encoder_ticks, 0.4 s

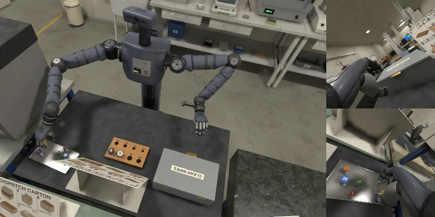R joints 84 50 -94 76 -124 59 -120, 680 -371 901, 0 0 -100, 93 -38 0, 39, tips 15 20 125, 24 74 125, 6 74 126, -10 40 66, -21 39 60. L joints 39 109 -91 138 -54 -60 137, 397 439 957, 70 15 -70, -68 -15 -72, 50, tips 15 -15 124, 21 -79 126, 4 -79 125, -12 -80 122, -27 -82 110. Torso joints 670. Base. Camera 1116 363 2005, -62 -12 -77, -27 96 6
3004,2617,981,2917,642,2720,685,39,15,20,125,24,74,125,6,74,126,-10,40,66,-21,39,60,2489,3289,1010,3620,1437,1369,3610,50,15,-15,124,21,-79,126,4,-79,125,-12,-80,122,-27,-82,110,670,0,0,2048

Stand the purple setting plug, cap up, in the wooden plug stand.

2991,2571,996,2728,710,2651,544,39,15,20,125,24,74,125,6,74,126,-9,40,66,-21,39,60,2489,3289,1010,3620,1437,1369,3610,49,15,-15,124,21,-79,126,4,-79,125,-12,-80,122,-27,-82,110,670,0,0,2048
